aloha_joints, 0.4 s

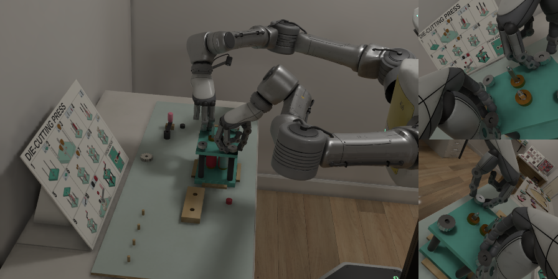R joints 84 43 -61 85 115 -73 -43, 670 -43 141, 1 0 -100, -17 98 0, 23, tips 15 32 134, 26 71 136, 6 71 135, -11 44 72. L joints 89 49 -77 130 61 -98 114, 582 75 140, 0 -1 -100, -96 -28 1, 24, tips 15 -30 135, 26 -70 136, 7 -70 135, -11 -43 71. Torso joints 586. Base. Camera 562 1414 958, 6 -86 -51, -99 -10 5
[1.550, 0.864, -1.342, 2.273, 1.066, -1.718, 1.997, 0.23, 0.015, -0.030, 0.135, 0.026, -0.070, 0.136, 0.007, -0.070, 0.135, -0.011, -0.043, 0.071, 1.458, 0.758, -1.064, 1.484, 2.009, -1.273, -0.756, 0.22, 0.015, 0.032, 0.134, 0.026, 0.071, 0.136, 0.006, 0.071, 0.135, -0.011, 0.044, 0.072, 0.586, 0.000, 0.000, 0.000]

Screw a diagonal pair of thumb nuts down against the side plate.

[1.477, 1.018, -1.315, 2.303, 1.004, -1.293, 1.372, 0.06, 0.016, -0.040, 0.132, 0.025, -0.065, 0.135, 0.006, -0.064, 0.134, -0.011, -0.044, 0.069, 1.496, 0.903, -1.245, 1.806, 1.617, -0.940, 0.108, 0.07, 0.016, 0.041, 0.133, 0.025, 0.063, 0.134, 0.006, 0.065, 0.134, -0.011, 0.044, 0.070, 0.588, 0.000, 0.000, -0.001]
